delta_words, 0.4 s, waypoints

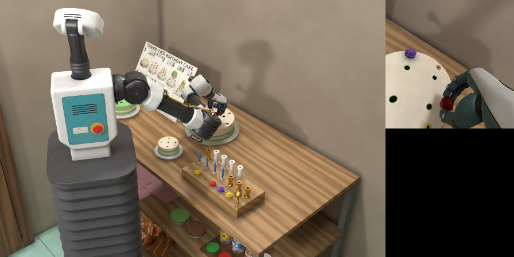R 115 1298 2010, -1 100 0, 84 1 54, 21, tips 15 28 124, 23 64 125, 6 64 125, -10 43 56, -22 42 51. Base. Camera 1443, 0 57 82, 100 0 0

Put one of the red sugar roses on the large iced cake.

R right 54 down 8 away 75 ccw 7 close 15t501508498i499496499m500496499r500499500l500500500 B500500500
